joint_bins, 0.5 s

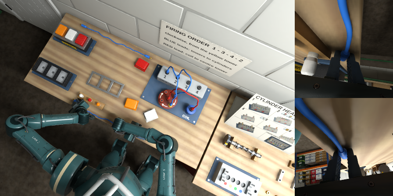R joints 82 -19 -120 78 -86 106 9, 312 3 16, 0 -71 -71, 100 0 1, 14. L joints 77 82 -121 128 -157 88 -44, 309 475 16, 24 66 -71, -94 34 0, 15. Torso joints 379. Base. Camera 347 -12 1236, 15 8 -99, 45 -89 -1

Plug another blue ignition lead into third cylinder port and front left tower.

173 162 156 183 145 110 154 0 160 159 164 154 182 140 95 0 128 128 128 128
